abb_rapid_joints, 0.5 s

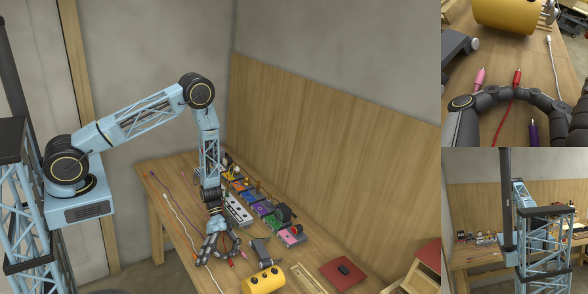R joints 3 62 -4 116 -89 47 -104, 564 -271 10, -5 -77 -64, -99 -6 15, 0, tips 0 -13 158, 30 125 157, 0 8 160, -30 124 157. Torso joints 664. Base. Camera 112 -981 973, 42 77 -47, 89 -46 5
MoveAbsJ [2.8,61.6,-3.9,116.2,-88.7,47.0,-104.4], vmax, fine, tool0;
g_MoveTo 0.0;
Set_thumb [0.0,-13.5,158.0];
Set_index [30.3,125.0,156.8];
Set_middle [0.0,7.9,160.4];
Set_ring [-30.3,124.3,157.0];
Set_torso [664.5];
Set_base [0.0,0.0,0.0];

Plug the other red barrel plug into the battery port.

MoveAbsJ [2.9,61.8,-3.9,116.0,-88.3,47.2,-105.0], vmax, fine, tool0;
Set_thumb [0.0,-6.3,158.0];
Set_index [30.3,124.5,157.3];
Set_middle [0.0,9.5,159.9];
Set_ring [-30.3,124.2,157.2];
